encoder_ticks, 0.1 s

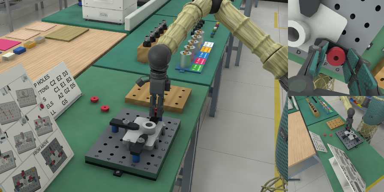R joints 130 40 55 113 -65 -74 -111, 667 -154 116, 0 0 -100, -16 -99 1, 44. Torso joints 584. Base. Camera 780 1008 815, -5 -88 -48, -100 4 3
3523,2509,2676,3332,1311,1205,783,44,584,0,0,2048

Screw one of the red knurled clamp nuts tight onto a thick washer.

3493,2523,2715,3332,1289,1180,489,44,584,0,0,2048
